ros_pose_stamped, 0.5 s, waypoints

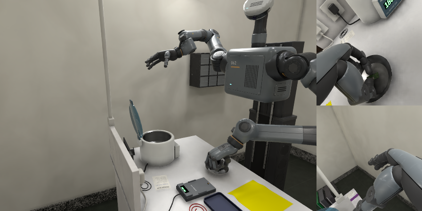R 475 -274 438, 71 40 -58, 55 -83 9, 96, tips 17 -13 122, 29 106 124, 6 107 125, -18 107 121. L 379 138 4, 1 0 -100, -95 31 -1, 2, tips 17 -32 107, 25 -54 109, 6 -45 63, -13 -42 57. Camera 879 698 484, -38 -89 -25, -92 39 -2
right_pose: {position: {x: 0.4748, y: -0.2745, z: 0.4380}, orientation: {x: -0.846, y: -0.276, z: -0.447, w: 0.090}}
right_gripper: {position: 0.0960}
right_thumb: {thumb_x: 0.0168, thumb_y: -0.0127, thumb_z: 0.1219}
right_index: {index_x: 0.0291, index_y: 0.1059, index_z: 0.1235}
right_middle: {middle_x: 0.0056, middle_y: 0.1070, middle_z: 0.1246}
right_ring: {ring_x: -0.0180, ring_y: 0.1068, ring_z: 0.1211}
left_pose: {position: {x: 0.3788, y: 0.1378, z: 0.0043}, orientation: {x: -0.586, y: 0.810, z: -0.003, w: 0.002}}
left_gripper: {position: 0.0015}
left_thumb: {thumb_x: 0.0169, thumb_y: -0.0317, thumb_z: 0.1075}
left_index: {index_x: 0.0246, index_y: -0.0543, index_z: 0.1085}
left_middle: {middle_x: 0.0056, middle_y: -0.0453, middle_z: 0.0629}
left_ring: {ring_x: -0.0135, ring_y: -0.0422, ring_z: 0.0567}

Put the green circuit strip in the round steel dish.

right_pose: {position: {x: 0.4748, y: -0.2744, z: 0.4380}, orientation: {x: -0.846, y: -0.276, z: -0.447, w: 0.090}}
left_pose: {position: {x: 0.3792, y: 0.1376, z: 0.0042}, orientation: {x: -0.586, y: 0.810, z: -0.004, w: 0.002}}
left_gripper: {position: 0.0105}
left_thumb: {thumb_x: 0.0169, thumb_y: -0.0262, thumb_z: 0.1074}
left_index: {index_x: 0.0257, index_y: -0.0630, index_z: 0.1086}
left_middle: {middle_x: 0.0056, middle_y: -0.0450, middle_z: 0.0693}
left_ring: {ring_x: -0.0135, ring_y: -0.0412, ring_z: 0.0617}
